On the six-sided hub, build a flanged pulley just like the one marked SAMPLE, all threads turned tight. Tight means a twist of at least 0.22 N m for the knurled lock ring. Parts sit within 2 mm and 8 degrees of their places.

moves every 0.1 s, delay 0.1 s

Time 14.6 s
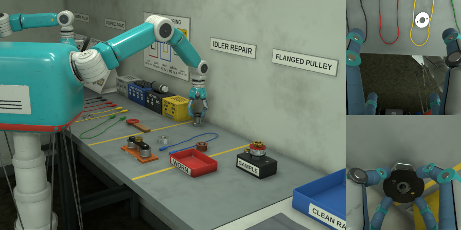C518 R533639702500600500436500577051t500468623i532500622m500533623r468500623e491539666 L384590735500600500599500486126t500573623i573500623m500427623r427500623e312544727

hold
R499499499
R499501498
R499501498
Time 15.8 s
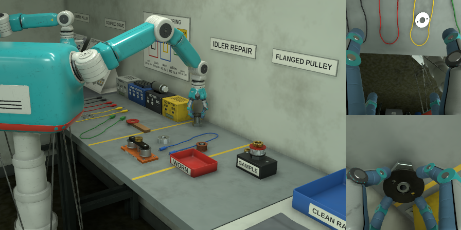C518 R533640702500600500436500577051t500468623i532500622m500533623r468500623e491539666 L384590735500600500599500486126t500573623i573500623m500427623r427500623e312544727

hold
R500498500501499499500
R500499500
R499499499
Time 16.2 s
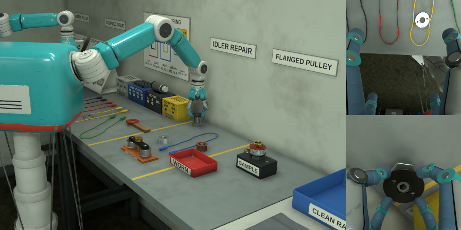C518 R533640702501600501435500576051t500468623i532500622m500533623r468500623e491539665 L384590735500600500599500486126t500573623i573500623m500427623r427500623e312544727

R499500498
R499500498
hold
hold
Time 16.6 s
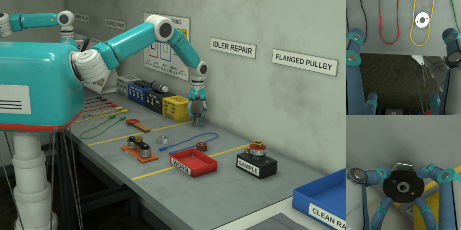C518 R533640702501600501435500576051t500468623i532500622m500533623r468500623e491539665 L384590735500600500599500486126t500573623i573500623m500427623r427500623e312544727

hold
hold
hold
R499489500500501500500
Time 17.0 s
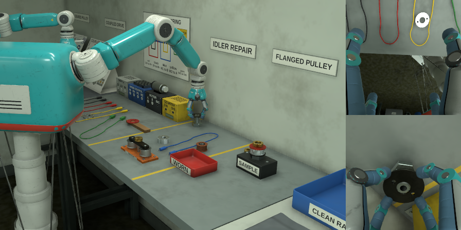C518 R533640701501600501435500576051t500468623i532500622m500533623r468500623e491539665 L384590735500600500599500486126t500573623i573500623m500427623r427500623e312544727

R499478501e501489491
R497470506e502486487
R495467509500501501500e501487487
R495472510e501491490
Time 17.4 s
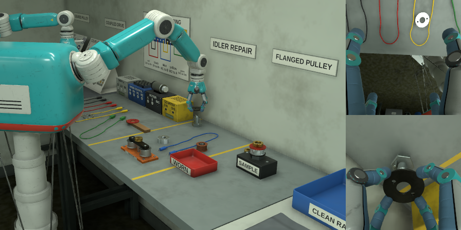C518 R532629704500600500436500577051t500468623i532500622m500533623r468500623e491533661 L384590735500600500599500486126t500573623i573500623m500427623r427500623e312544727

R497481507e502496492
R498490503e501498496
R499496500e500500499
hold
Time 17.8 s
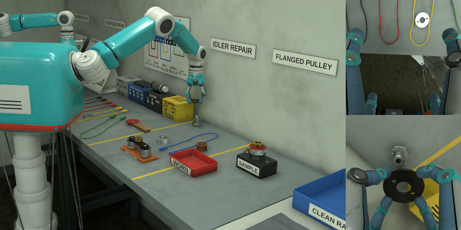C518 R531624706500600500437500577051t500468623i532500622m500533623r468500623e492532659 L384590735500600500599500486126t500573623i573500623m500427623r427500623e312544727

hold
R502507495e505505497
R503516491e510510494
R504524489e509513497
